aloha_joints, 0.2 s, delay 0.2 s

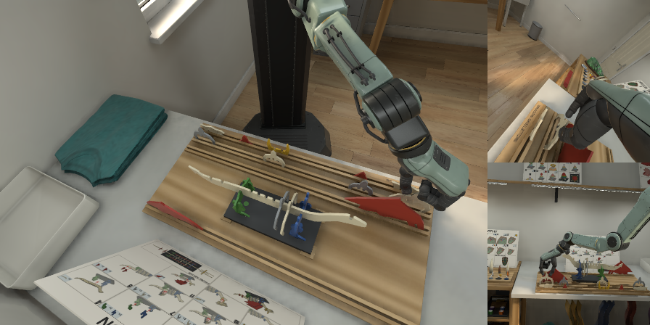R joints -20 29 59 29 -60 -56, 667 319 101, 8 2 -100, 40 91 5, 13, tips 20 34 148, 20 79 150, 8 52 90, -13 48 80. Torso joints 795. Base. Camera 936 26 656, -52 -17 -84, -10 99 -14
[-0.348, 0.509, 1.033, 0.514, -1.042, -0.976, 0.11, 0.020, 0.034, 0.148, 0.020, 0.079, 0.150, 0.008, 0.052, 0.090, -0.013, 0.048, 0.080, 0.795, 0.000, 0.000, 0.000]

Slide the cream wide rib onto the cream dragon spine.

[-0.348, 0.512, 1.015, 0.518, -1.027, -0.986, 0.02, 0.020, 0.041, 0.149, 0.022, 0.069, 0.150, 0.008, 0.052, 0.090, -0.013, 0.048, 0.079, 0.795, 0.000, 0.000, 0.000]
